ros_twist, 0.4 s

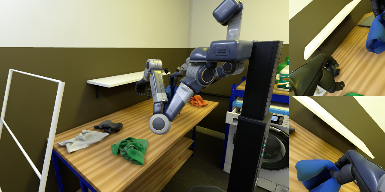R 443 -48 1092, 19 0 -98, 98 -1 19, 0, tips 23 34 123, 22 52 126, 3 46 125, -11 42 119, -28 49 109. L 414 256 1090, 9 -3 -100, -96 27 -9, 51, tips 15 -14 125, 21 -79 125, 4 -80 126, -12 -79 121, -27 -82 109. Base. Camera -262 884 1354, 71 -65 -28, -68 -73 -3

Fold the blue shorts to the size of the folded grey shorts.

right_twist: {linear: {x: -0.029, y: -0.050, z: 0.073}, angular: {x: -0.01, y: 0.21, z: 0.04}}
right_gripper: {position: 0.000}
right_thumb: {thumb_x: 0.000, thumb_y: 0.000, thumb_z: 0.000}
right_index: {index_x: 0.000, index_y: 0.000, index_z: 0.000}
right_middle: {middle_x: 0.000, middle_y: 0.000, middle_z: 0.000}
right_ring: {ring_x: 0.000, ring_y: 0.000, ring_z: 0.000}
right_little: {little_x: 0.000, little_y: 0.000, little_z: 0.000}
left_twist: {linear: {x: -0.001, y: 0.000, z: 0.000}, angular: {x: 0.00, y: 0.00, z: 0.00}}
left_gripper: {position: 0.051}
left_thumb: {thumb_x: 0.000, thumb_y: 0.000, thumb_z: 0.000}
left_index: {index_x: 0.000, index_y: 0.000, index_z: 0.000}
left_middle: {middle_x: 0.000, middle_y: 0.000, middle_z: 0.000}
left_ring: {ring_x: 0.000, ring_y: 0.000, ring_z: 0.000}
left_little: {little_x: 0.000, little_y: 0.000, little_z: 0.000}
cmd_vel: {linear: {x: 0.000, y: 0.000}, angular: {z: 0.000}}
